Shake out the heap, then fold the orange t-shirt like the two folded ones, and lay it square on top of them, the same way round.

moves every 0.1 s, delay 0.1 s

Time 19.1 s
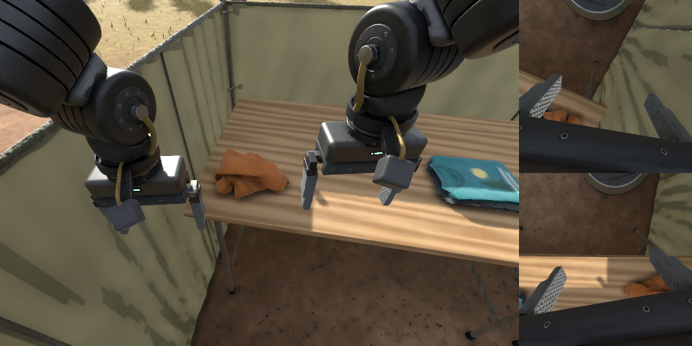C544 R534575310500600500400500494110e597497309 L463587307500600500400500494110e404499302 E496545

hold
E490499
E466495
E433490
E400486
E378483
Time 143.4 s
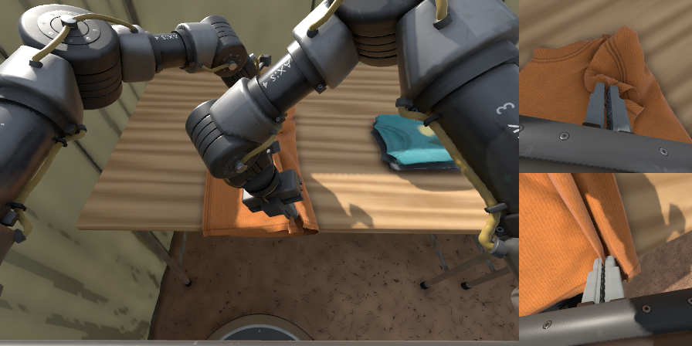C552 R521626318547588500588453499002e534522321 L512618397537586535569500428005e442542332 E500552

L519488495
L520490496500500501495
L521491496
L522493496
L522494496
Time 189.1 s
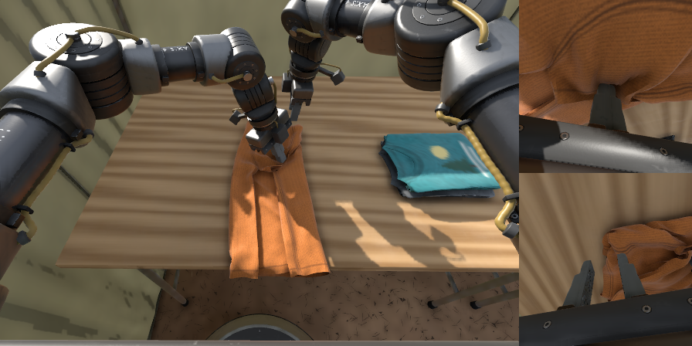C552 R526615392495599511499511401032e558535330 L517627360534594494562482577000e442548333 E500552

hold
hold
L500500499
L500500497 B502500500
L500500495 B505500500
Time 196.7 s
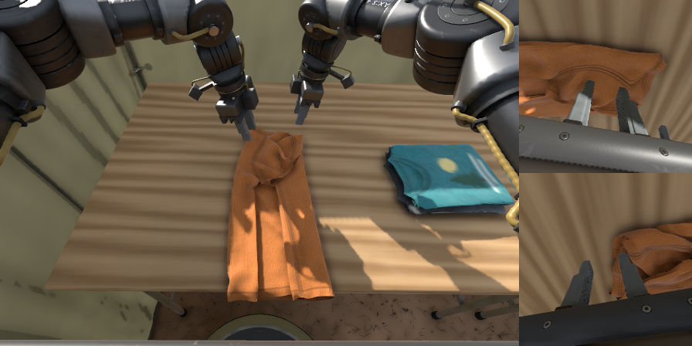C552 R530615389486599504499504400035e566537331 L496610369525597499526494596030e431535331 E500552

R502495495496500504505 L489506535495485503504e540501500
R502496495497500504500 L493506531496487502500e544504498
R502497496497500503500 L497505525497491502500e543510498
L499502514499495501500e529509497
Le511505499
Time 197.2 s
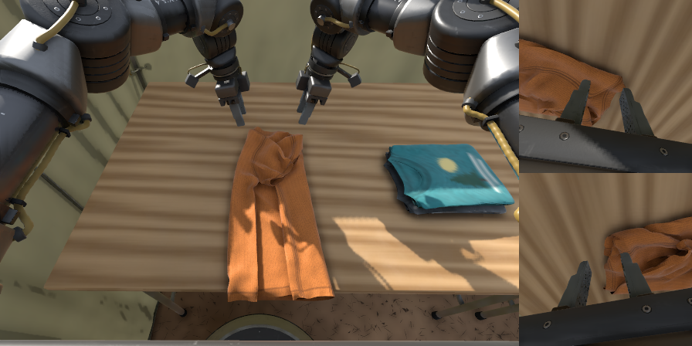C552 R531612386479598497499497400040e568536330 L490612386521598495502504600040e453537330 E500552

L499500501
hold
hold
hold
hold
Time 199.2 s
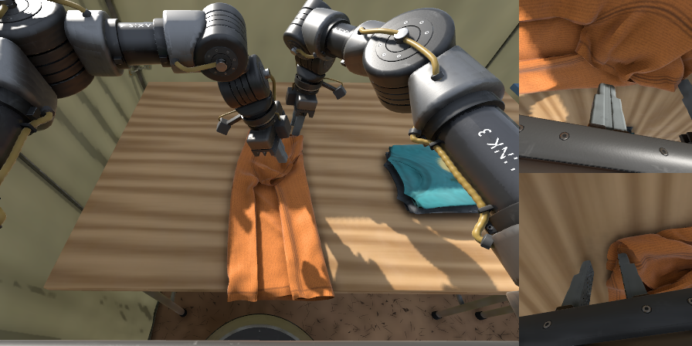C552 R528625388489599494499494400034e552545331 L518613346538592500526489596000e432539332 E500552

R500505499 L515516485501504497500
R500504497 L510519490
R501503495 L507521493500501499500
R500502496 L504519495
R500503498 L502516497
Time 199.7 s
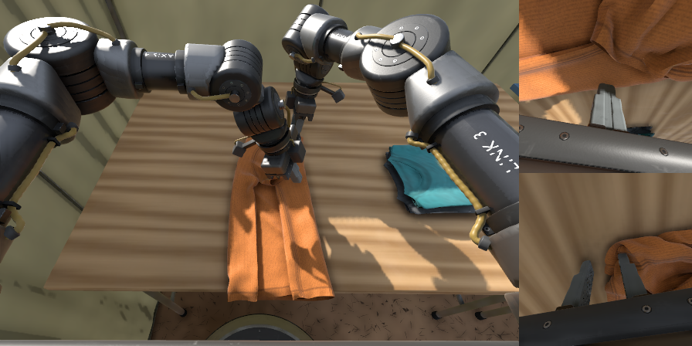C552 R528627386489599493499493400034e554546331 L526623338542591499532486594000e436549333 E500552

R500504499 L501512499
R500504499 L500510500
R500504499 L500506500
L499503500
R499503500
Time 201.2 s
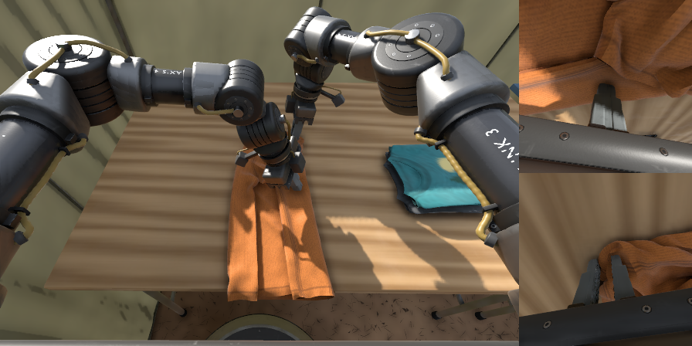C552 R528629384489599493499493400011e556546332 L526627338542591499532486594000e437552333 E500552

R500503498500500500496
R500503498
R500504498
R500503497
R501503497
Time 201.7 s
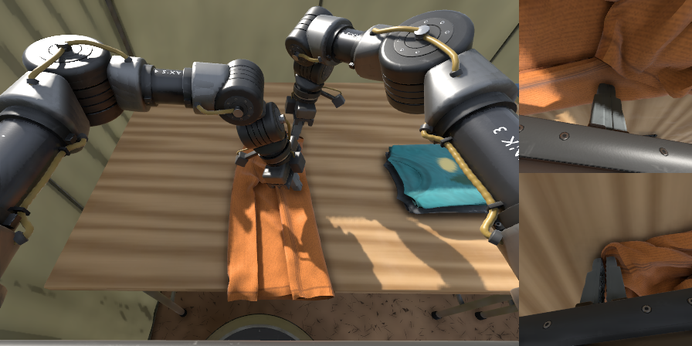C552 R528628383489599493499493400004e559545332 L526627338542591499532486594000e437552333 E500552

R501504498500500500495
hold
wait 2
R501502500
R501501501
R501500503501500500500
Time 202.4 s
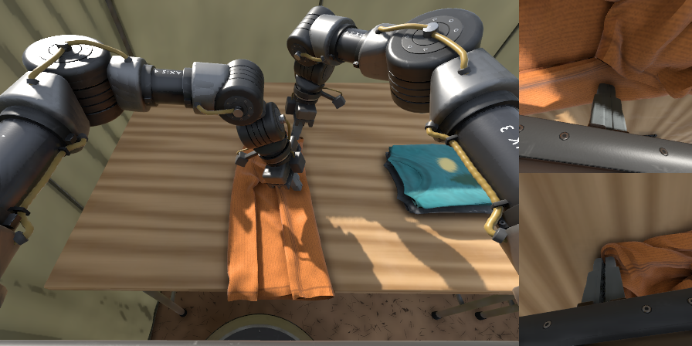C552 R528628383489599493499493400002e560545332 L526627338542591499532486594000e437552333 E500552

R501499504502500500500
R501498505502500500500
R501499505
R501499505502500499500
R501500505
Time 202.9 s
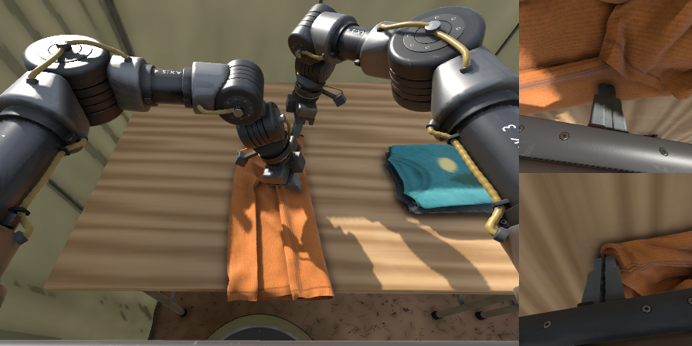C552 R529628385489599495499495400002e560544332 L526627338542591499532486594000e437552333 E500552

R501499505502500500500
R501500505
R501500506502500500500
R501500506502500500500
R501500505502500500500
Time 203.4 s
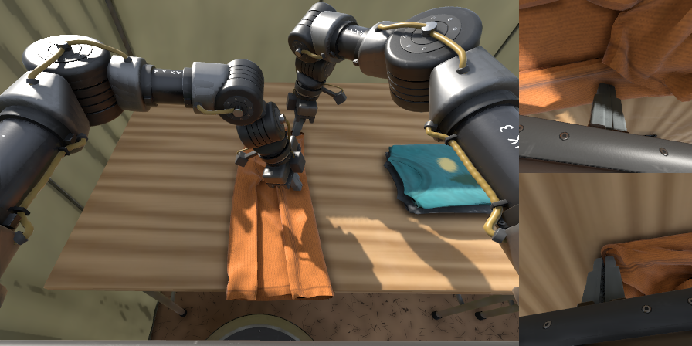C552 R529627387490599499499498400002e560544332 L526627338542591499532486594000e437552333 E500552

R501500505
hold
hold
hold
hold
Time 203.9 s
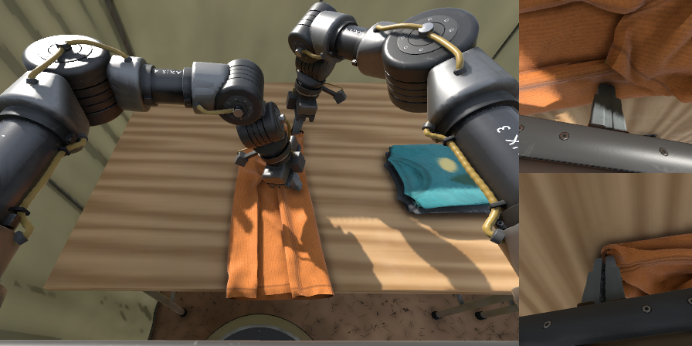C552 R529627388490599500499499400002e559545332 L526627338542591500532485594000e437552333 E500552

L499491500e499489500
L498480500
L496472502
L493471505499498501500
L486475512498496502500
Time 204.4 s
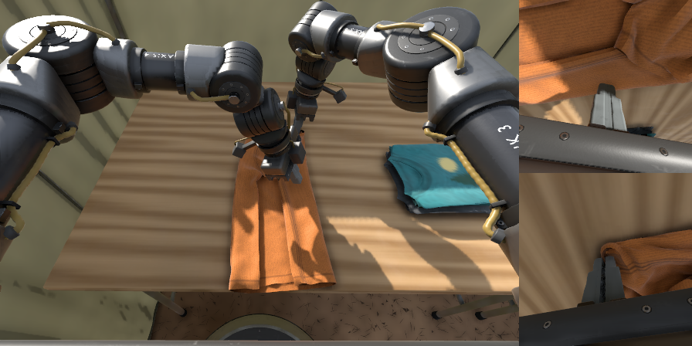C552 R529627388490599500499500400002e559544331 L524617339542591500531486594000e435544332 E500552

L478482519498495503500
L471486526498494503500
L468489531497493504500
L467492535497493504500
L470495535497493504500
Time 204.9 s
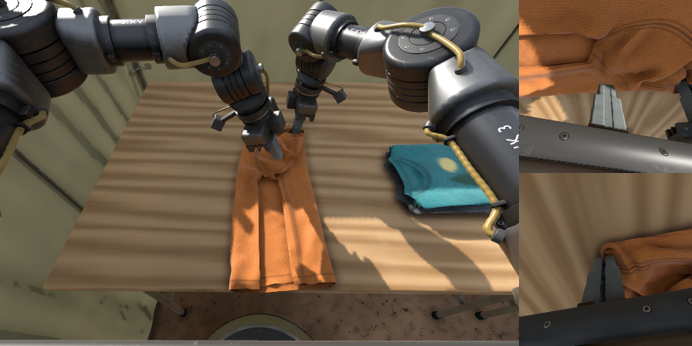C552 R529627388490599500499500400002e559544331 L510610352536593500521492597000e428538331 E500552

L475498536497493504500
L480501536498492505500
L484505536498491505500e519495501
L486507536498490505500
L489507531498492504500
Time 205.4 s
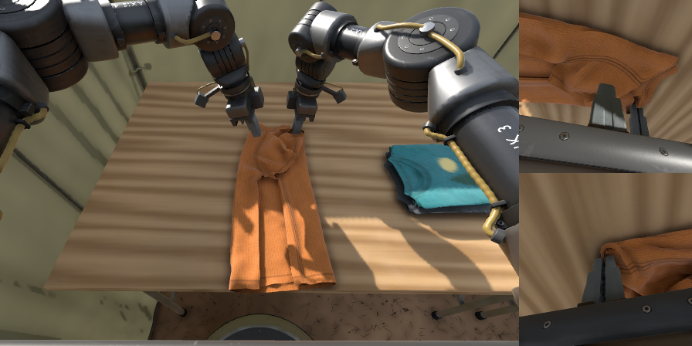C552 R529627388490599500499500400002e559545331 L500611371529596500507498600000e433536331 E500552

L492507524498494504500
L496505514
hold
hold
hold
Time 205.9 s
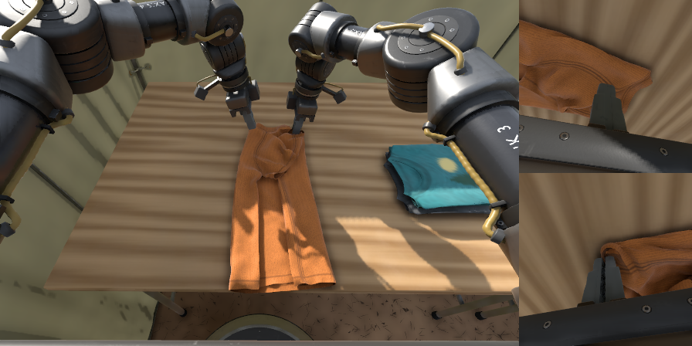C552 R529627388490599500499500400002e559545331 L498613378526597499501501600000e440537331 E500552

hold
L507506503
L513512507
L518518509
L518520510
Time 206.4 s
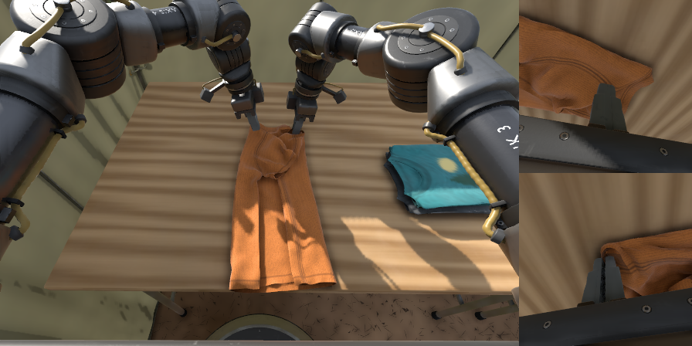C552 R529627388490599500499500400002e559545331 L502618380526597499501500600000e447540331 E500552

L513520507
L506517504
L501515502
L501512501
L501509501
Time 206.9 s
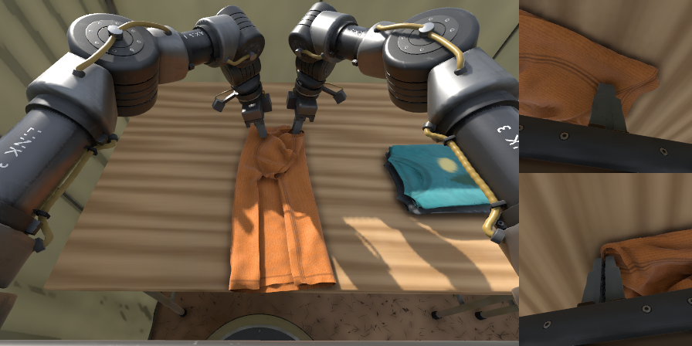C552 R529627388490599500499500400002e559545331 L506626382526597499501500600000e455547331 E500552

L501506500
hold
hold
hold
L497501500
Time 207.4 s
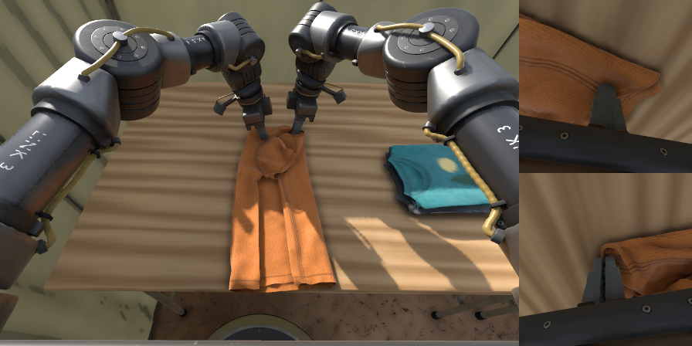C552 R529627388490599500499500400002e559545331 L506628383526597500501500600000e455548331 E500552

L495500500
L491500500500500501500
L490500500
L489501500500500502500
L489501500
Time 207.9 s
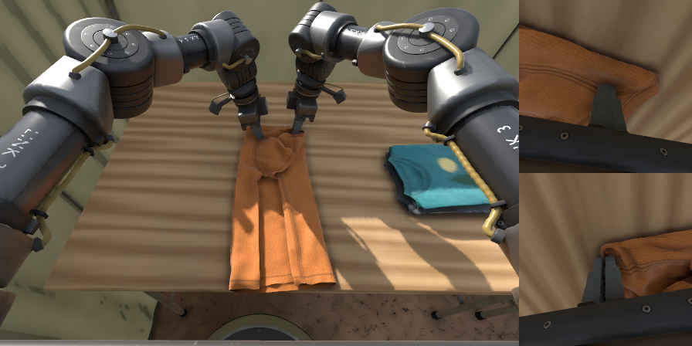C552 R529627388490599500499500400002e559545331 L502628383524597499501500600000e451547332 E500552

L488500499500500502500
L488500499
L489500499500500501500
L489501500500500502500
L491501500
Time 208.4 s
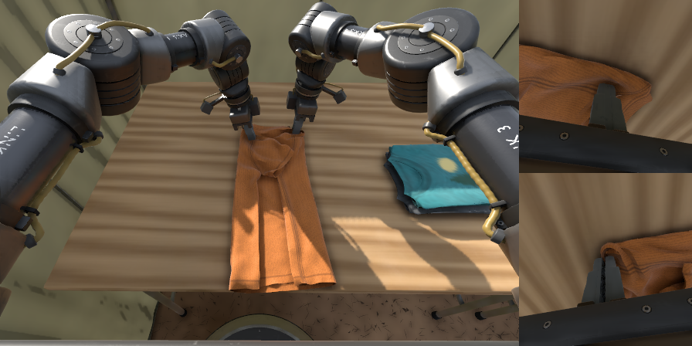C552 R529627388490599500499500400002e559545331 L496628382522598500501500600000e447546332 E500552

L493500500
hold
hold
hold
hold
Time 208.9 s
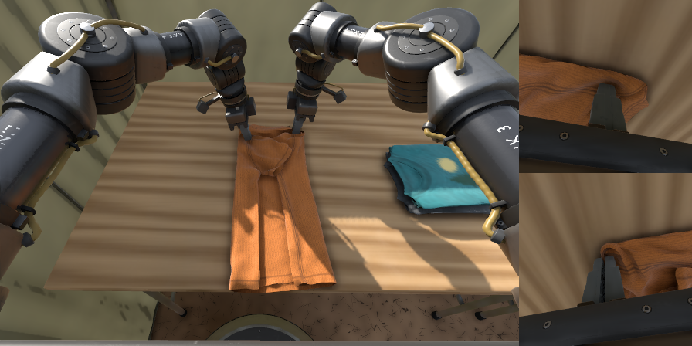C552 R529627388490599500499500400002e559545331 L494628382521598500501500600000e446546332 E500552

hold
L500489500500500499510
L500479501500500497520
L500480506499500495500
L500489511498500493523
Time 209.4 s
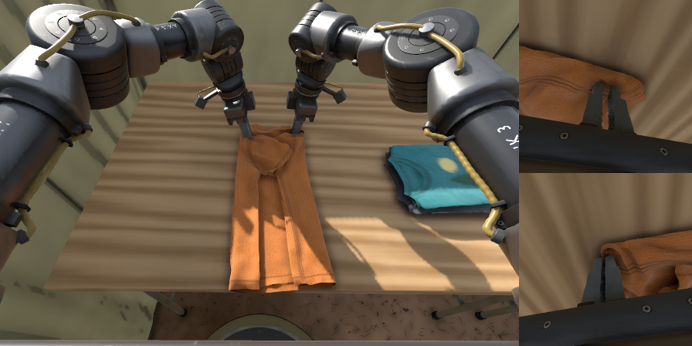C552 R529627388490599500499500400002e559545332 L494622383525597499501500600020e444543332 E500552

L500495520497500492500
L499498526497500493500e534510497
L500498519499500495500e526509497
hold
hold
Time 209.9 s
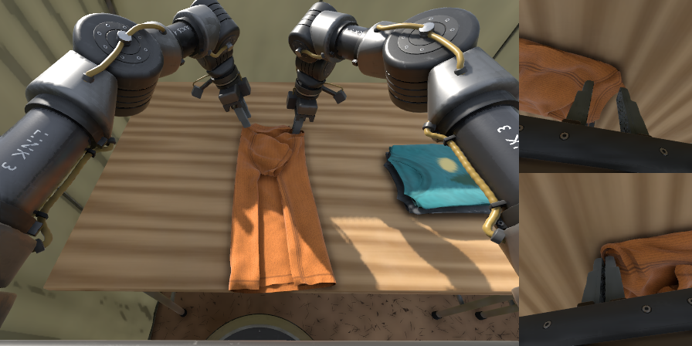C552 R529627388490599500499500400002e559545331 L494620392534594496502504600032e454546331 E500552

hold
hold
L501502502
L501504503500500499500
L501508505500500497500
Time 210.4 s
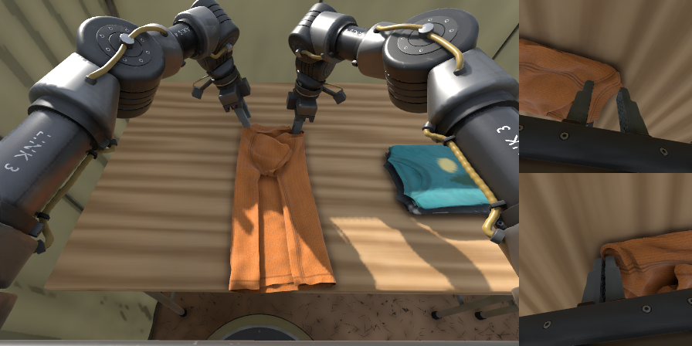C552 R529628388490599500499500400002e559545331 L494621392535594496502504600032e454547331 E500552

L500510506500500496500
L500511505500500497500
L501510503500500498500
L501510501499500498500
L500508501
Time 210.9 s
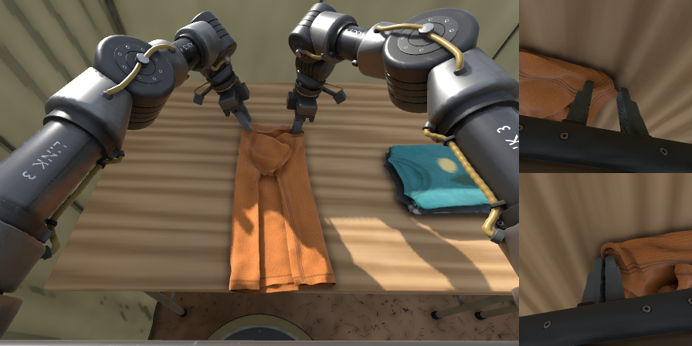C552 R529627388490599500499500400002e559545331 L494627394540592495502504600032e456553331 E500552

L499507501499500499500
L500506500
L500504500
hold
hold
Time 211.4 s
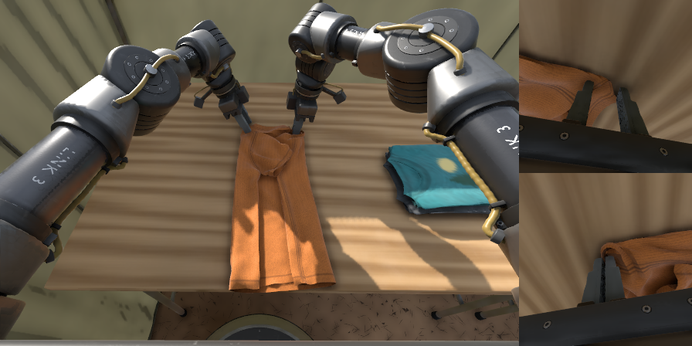C552 R529627388490599500499500400002e559545332 L494628395540591494502505600032e457556331 E500552

L500502499500500500495
L500502498500500500489
L500502498
L500502498500500500493
L500502498
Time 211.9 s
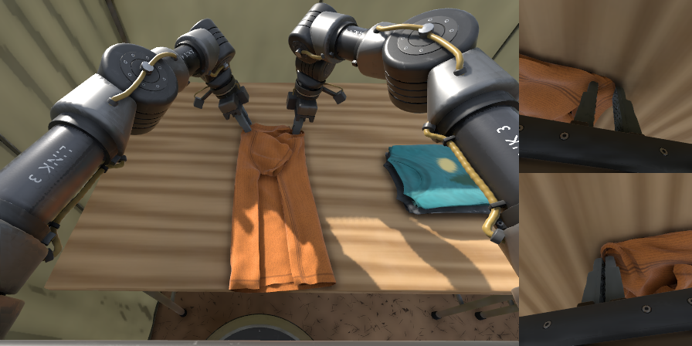C552 R529627388490599500499500400002e559545332 L494628394541591494502506600016e456555331 E500552

L500502498501500500494
L500502498
L500502498500500500497
L500502497
L500502497500500501495
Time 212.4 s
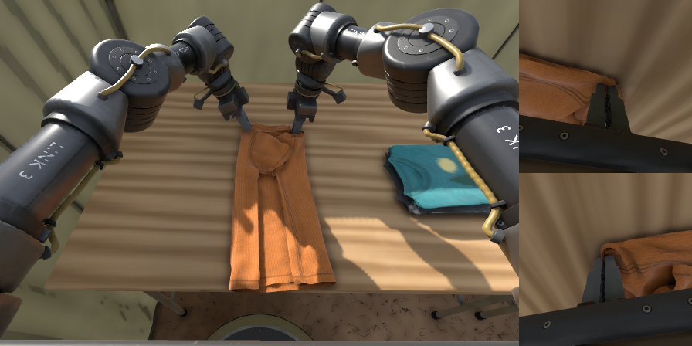C552 R529627388490599500499500400002e559545332 L494628393541591494502505600004e454554332 E500552

L500502497
L500502497
hold
hold
L500502499
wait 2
R500500499 L500502498
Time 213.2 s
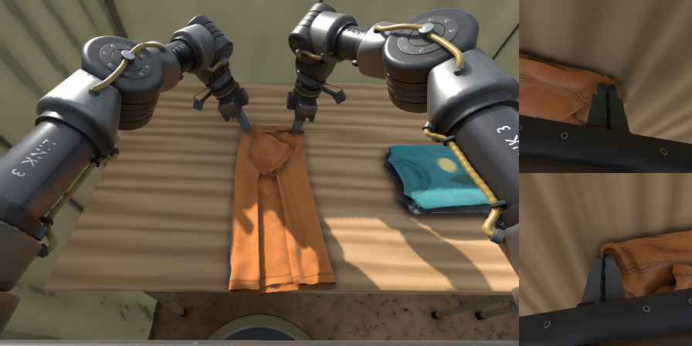C552 R529627388490599500499500400002e559545331 L494628392540591495502505600002e452553332 E500552

R500501497 L500502496
R500501495 L500502494
R500501493 L499502494
R500500493 L499502493
R500501493 L499502493
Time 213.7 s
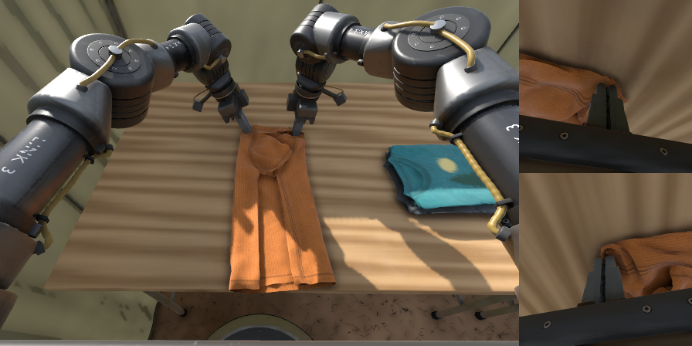C552 R529628387490599500499500400002e562544332 L494628390541591495502505600002e449552332 E500552

R500501493 L499502493
R499501493 L500502493
R500500493 L500502493
R500501492 L500502493
R500501493 L499502493
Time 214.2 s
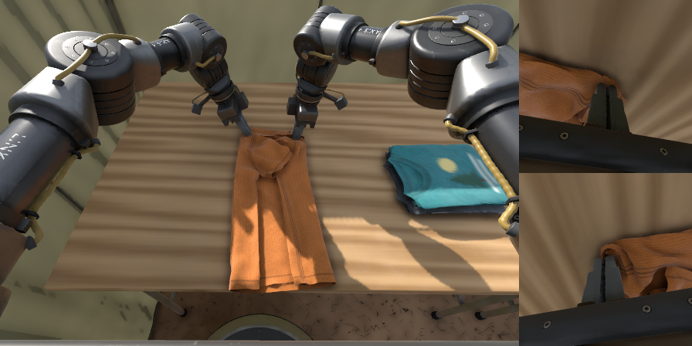C552 R529628383490599500499500400002e569543332 L494628387541591495502505600002e442551333 E500552

R500501493 L499501493
R500501494 L499501494
R500500496 L499501495
R500500498
hold
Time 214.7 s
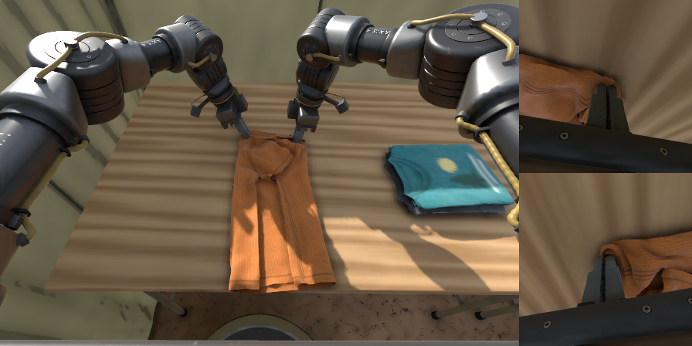C552 R529628380490599500499500400002e571543331 L494628384540591495502505600002e437551333 E500552

hold
R500501500
hold
hold
hold
R500501500
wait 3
L500501500500500500510
L500499500500500501512
L500497500500500502500
L500496501500500503516
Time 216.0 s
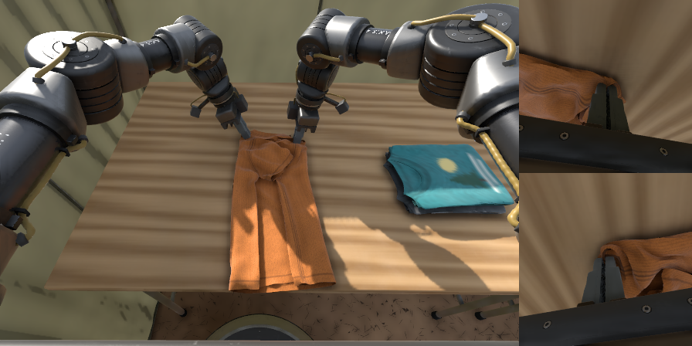C552 R529628380490599500499500400002e571543331 L494628384540591495502505600006e438551333 E500552

L500494502499500503500
L500494503497501504506
L499497505495501505500
R500501500 L501493508496501506504e557504491
L503490508498501505500e544505491
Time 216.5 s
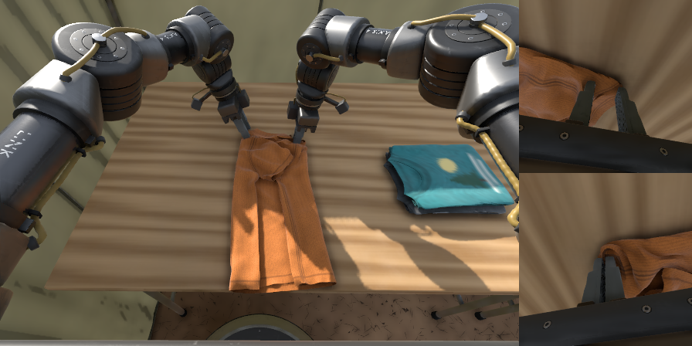C552 R529628380490599500499500400002e571543331 L493626386533594490503510599032e456550331 E500552

L503492505498501504500
L500500502
L499506501498500501500
L500510501498500501500e501506501
L500512500e499506500
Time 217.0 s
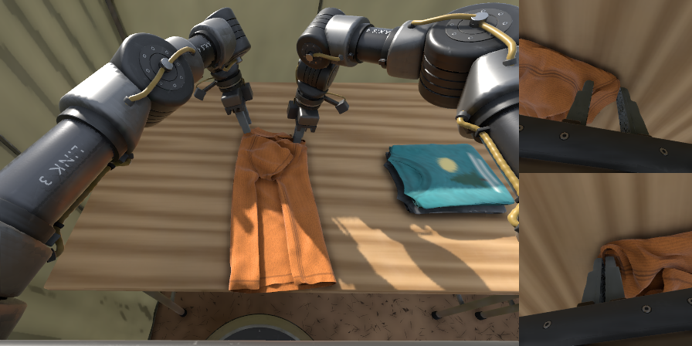C552 R529628380490599500499500400002e571543331 L494624388528595486503514599032e463552329 E500552

L500512500499500501500e499506501
L500511500e499506501
L500506500e499503500
Le500502501
hold
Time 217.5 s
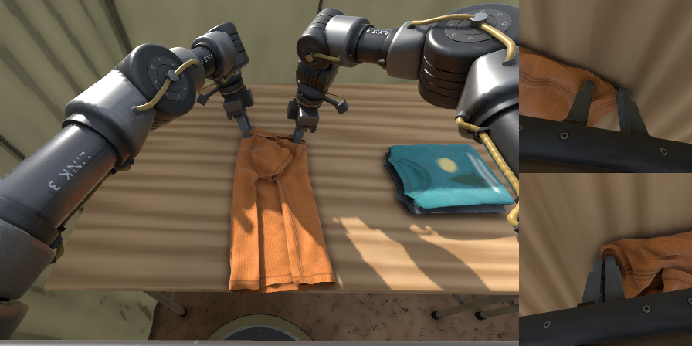C552 R529628380490599500499500400002e571543332 L494628388527595485503515599032e463554330 E500552

hold
L500503499499500500494e498499502
L500503498499500500490e494495502
hold
L500502496499500500490
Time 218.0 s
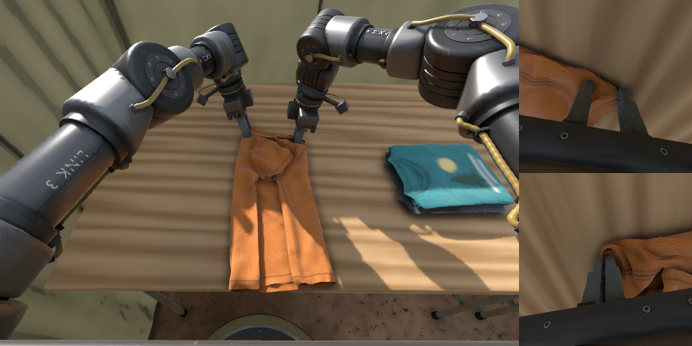C552 R529628380490599500499500400002e571543331 L494628388527595485503515599022e461552330 E500552

L500502496
L500501496500500500495
L500501497
L500501498500500500496
L500501498
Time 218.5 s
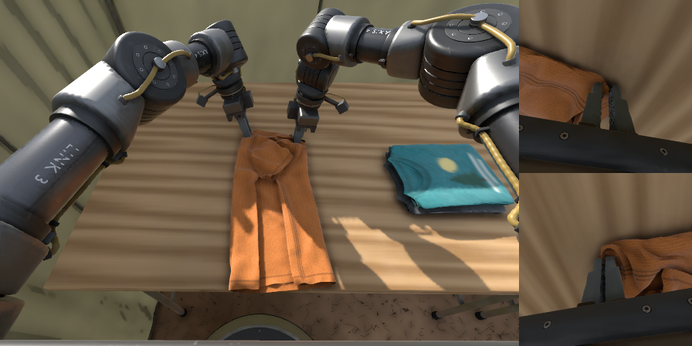C552 R529628380490599500499500400002e571543332 L494628387527595484503515599006e460550330 E500552

L500501498
L500501497
L500500497
hold
hold
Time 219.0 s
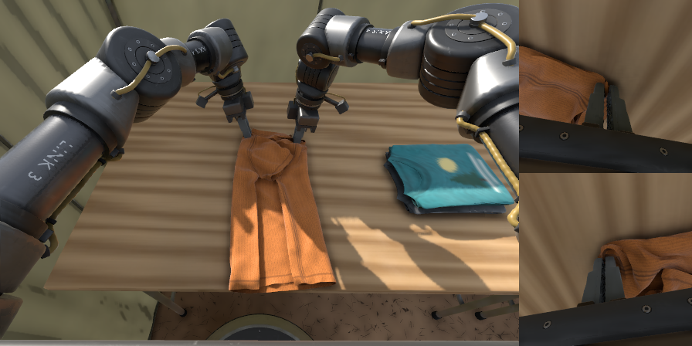C552 R529628380490599500499500400002e571543332 L494628385527595485503515599006e458549330 E500552

hold
R500494504500500502500 L499495501501500500500
R500488507499500504500 L499488502503500501500
R501481508497500506500 L499481503506500502490
R501477507497500507500 L500477501507500502500
R501475503499500505500 L499476499507499502500
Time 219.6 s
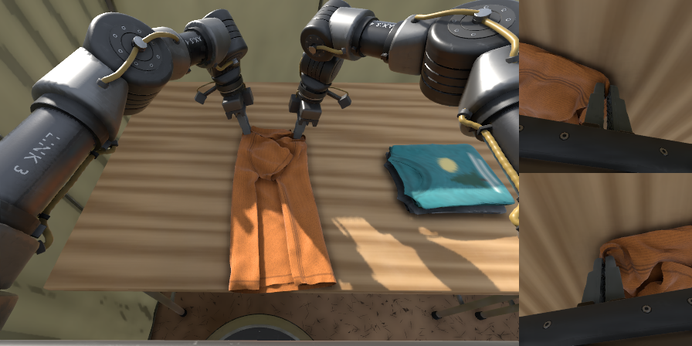C552 R529623382484599497499497400002e571540331 L494623386526596490503510599006e454542330 E500552

R501476497501500503500 L499476495506499501500
R501477490503500502500 L500477489506499501500
R502478485505500501500 L499478484505500500500
R501481482505500500500 L500480480505500500500
R501484480505500500500 L499483478505499500500
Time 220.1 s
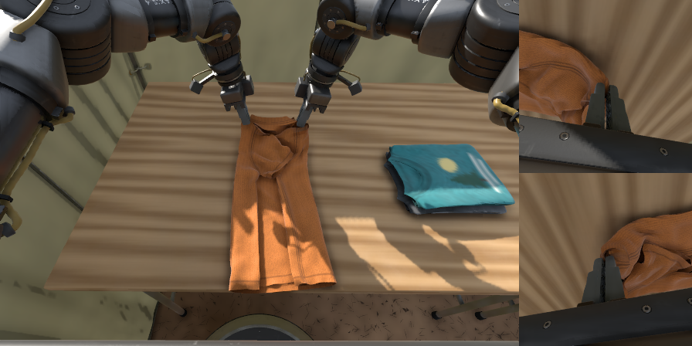C552 R530611378479598502499502400002e583534329 L493611381524597501501499600004e438530330 E500552

R500488479505501500500 L499486477505499500500
R500489478505501500500e523493493 L499490477504500499500
R500491478504500500500e519492493 L500492476504500499500
R500492476504500500500e517488492 L500492475504500500500
R500494475504500500500e516486491 L500493474504499500500
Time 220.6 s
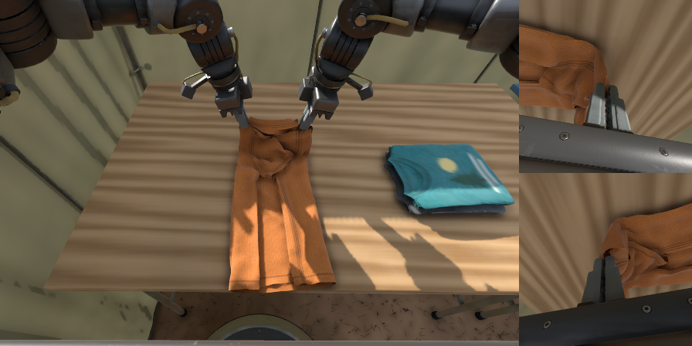C552 R530605367480597511498511401002e595530325 L493605369525596510500490599004e425525328 E500552

R500495474504500500500e514488492 L499495473504499500500
R500497474503500500500 L500496473504500500500
R500497475504501500500 L499497474504500500500
R500498475504501500500 L500498475504500500500
R501499475504500500500 L500499474504499500500
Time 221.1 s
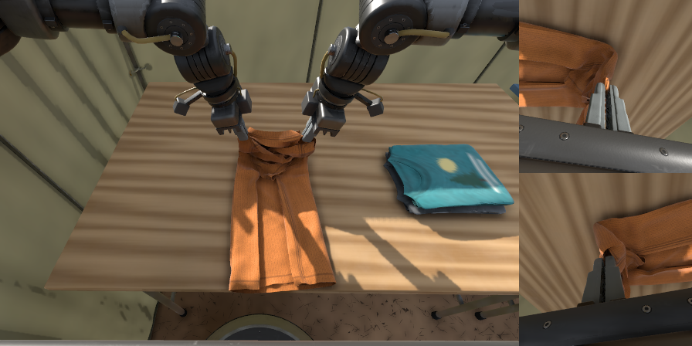C552 R530603354480596519497519402002e601526321 L493603355525595518499482598004e418522326 E500552

R501499475504500500500 L500499474504499500500
R501499476504500500500 L500499475504500500500
R501499479503500500500 L500499479503500500500e501492497
R501500484502500500500 L500500484502500500500
R500500491 L500500491501500500500
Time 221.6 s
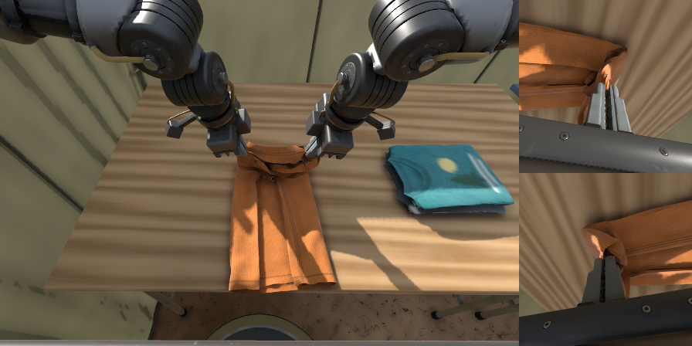C552 R530603342480595525496525403002e604525320 L493602343525594524498475597004e418519325 E500552

hold
hold
hold
hold
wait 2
B495500500
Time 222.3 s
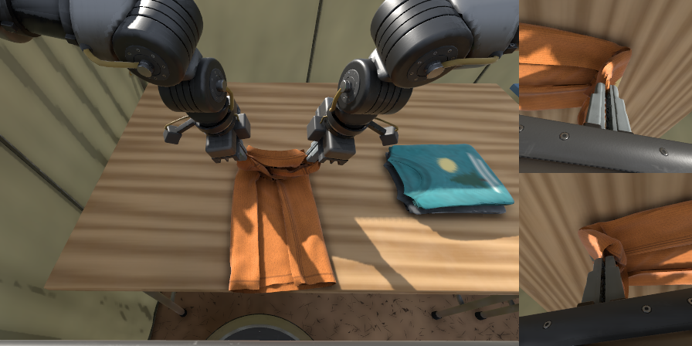C552 R530603341480594526496526403002e603524320 L493602342525594525499475597004e418519325 E500552

B483500500
L500499498 B467500500
B454500500
B445500500
B440500500
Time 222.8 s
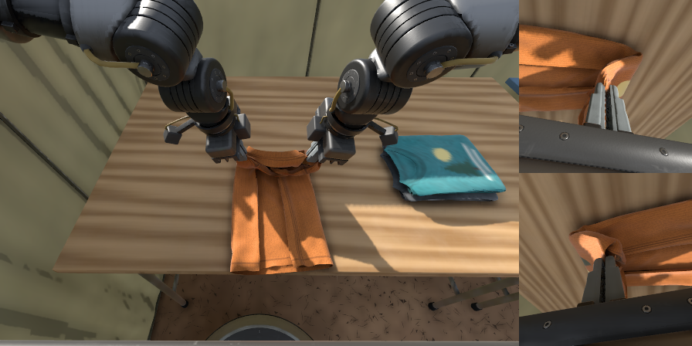C552 R530603340480595525496525403002e603524319 L493603342525594524499476597004e418519324 E500552

B442500500
B448500500
B459500500
B473500500
hold
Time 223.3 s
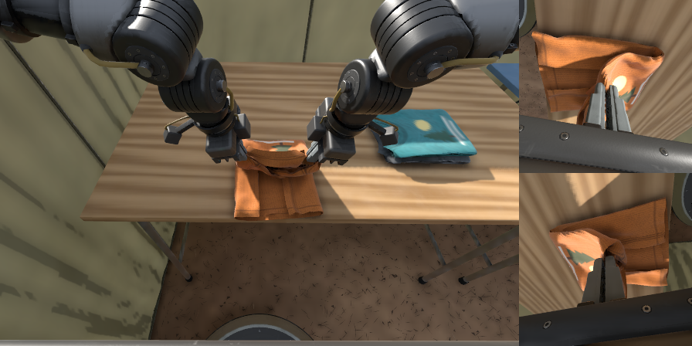C552 R530602341480594526496526404002e603525320 L493602342525594525498475597004e418519325 E500552

hold
hold
hold
hold
hold
